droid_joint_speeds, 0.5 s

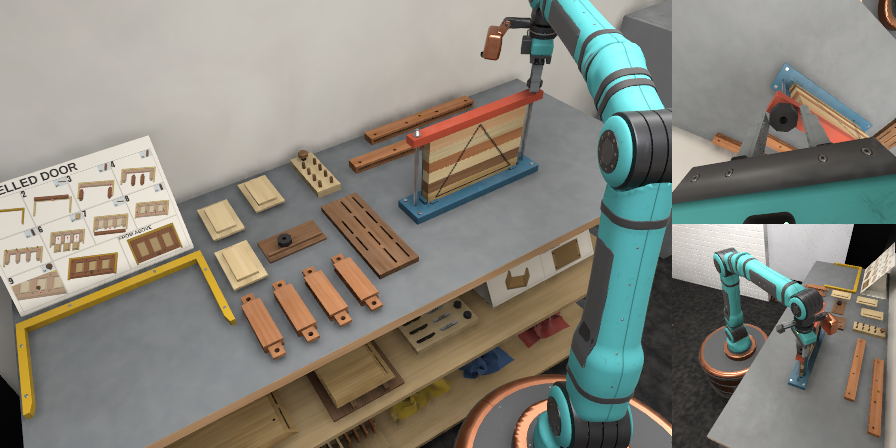R joints 21 8 80 0 92 -75, 689 -246 263, 0 0 -100, -81 59 0, 44. Base. Camera -309 616 915, 72 -22 -66, -35 -93 -8

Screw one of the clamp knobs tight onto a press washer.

[0.00, 0.00, 0.00, 0.00, -0.01, -1.91, 0.60, 0.000, 0.000, 0.000]
